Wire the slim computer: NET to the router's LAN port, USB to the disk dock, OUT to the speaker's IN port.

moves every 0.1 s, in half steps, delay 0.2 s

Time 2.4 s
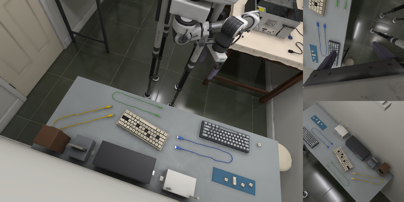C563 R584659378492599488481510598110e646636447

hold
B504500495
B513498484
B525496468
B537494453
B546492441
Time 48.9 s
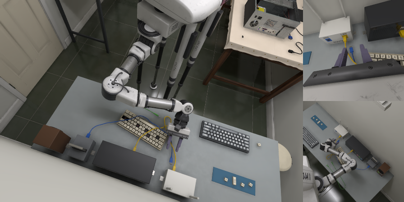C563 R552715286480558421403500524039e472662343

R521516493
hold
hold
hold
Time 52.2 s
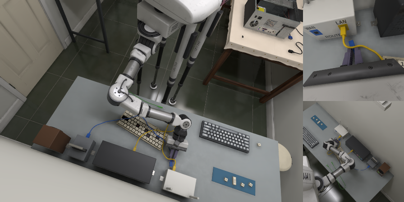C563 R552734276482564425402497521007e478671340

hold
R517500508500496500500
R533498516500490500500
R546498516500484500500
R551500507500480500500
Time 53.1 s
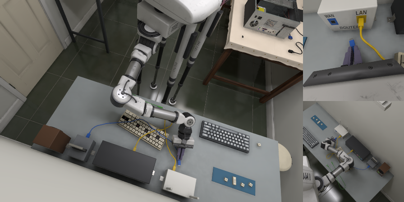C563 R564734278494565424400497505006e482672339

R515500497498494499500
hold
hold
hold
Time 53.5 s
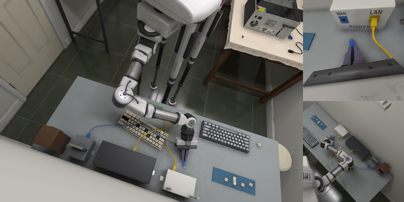C563 R570734276500564423400498497006e484672338

hold
hold
hold
hold
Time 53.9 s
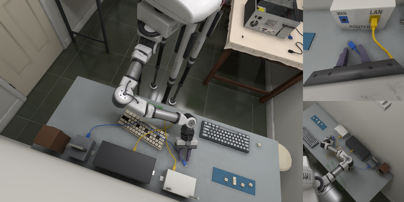C563 R570734276500564423400498497032e484672338

hold
R501500498500492500500e493490502
R500500497502482501500
R498498496503476500500
R500498497501472498500
R500498497501468498500
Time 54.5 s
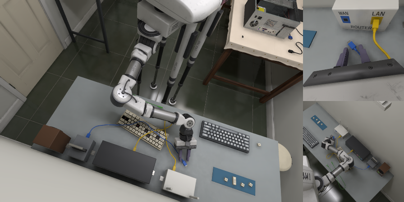C563 R570734276506565424401497489032e482670339

R500498497501464498500e458480518
R500498497501464498500
R500498497501466498500
R502500494503472500500
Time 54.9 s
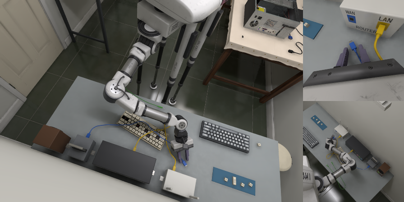C563 R569734275524565428406498466032e474667342

R506500489503478500500
R508502486500488500500
R508506486e512496494
hold
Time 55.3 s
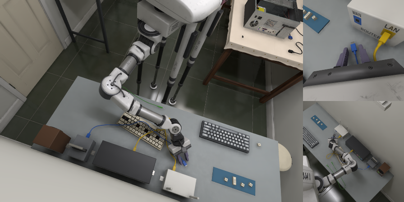C563 R570734273537567435414499449032e470663344

hold
R500498500
R500500500500500500468
hold
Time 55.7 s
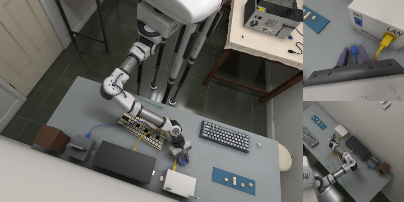C563 R571734272538566435414498448032e471663343

hold
hold
hold
hold
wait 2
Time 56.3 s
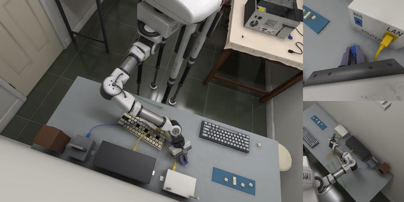C563 R571734272538566435414498448015e471663343

R500478500
R499454502500502500500
R493428505500510500500e493448509
R485412506498518499500e493440512
R466410514498522499500e480442522
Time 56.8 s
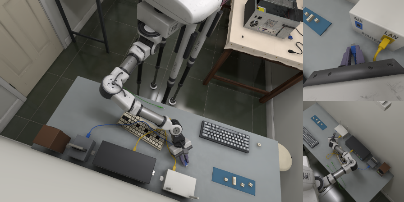C563 R571730272537566435414498449015e471660344

R444422522497524498500e464450533
R422442525497524498500e448460543
R407460524496524499500e442470548
R399474525497526500500e439482551
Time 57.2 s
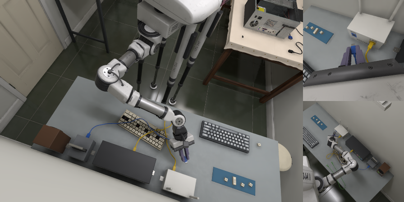C563 R564712275528565429407499462015e467648348

R396482525496526499500e441484555
R393488525497526498500e443486559
R395492527497524500500e444490561
R397498531497524500500e447496560
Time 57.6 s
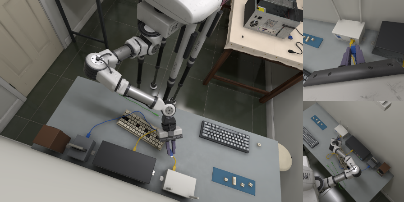C563 R544706281516562423402499480015e454643359

R399506535497526500500e450502560
R401516542496526499500e454508561
R406524545496524499500e457514561
R413536549497524500500e461524553
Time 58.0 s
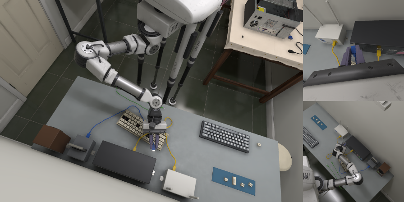C563 R521705287502560420400500497015e443642372

R420548546497526500500e468532541
R427562534497526500500
R435566515497522500500
R454560494499516502500
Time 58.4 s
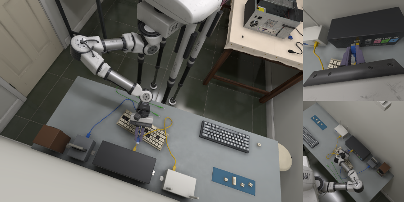C563 R502712297488558420401500515015e434647384

R475548480500510500500e502534484
R491526485500504500500
R498508493
hold
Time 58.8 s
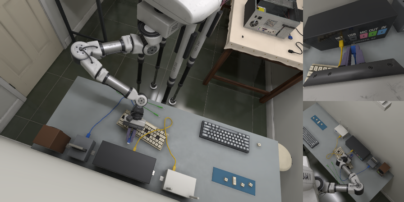C563 R492725297478557421404500528015e432657384

R500500500
R500500500
R498500493500500503500
R494500488499500504500
R494500485
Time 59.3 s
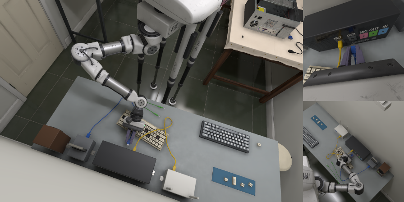C563 R492726297477557421404500528015e432658384

R495500483
R496500482
R495500483
R495500483
